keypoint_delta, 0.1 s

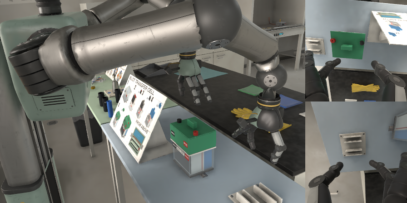R 301 455 680, 0 100 1, -40 -1 92, 65, tips 0 -42 145, 23 102 129, 0 41 146, -23 103 129. L 112 359 932, 0 100 -1, -41 1 91, 77, tips 0 48 145, 23 -100 131, 0 -46 147, -23 -101 131. Base. Camera 643, -3 37 93, 100 7 0

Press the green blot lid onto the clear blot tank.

R500500501502500496498500504t500499500i500500500m500500500r500500500 L496480534497499505501500497t500502500i500498499m500499500r500499498
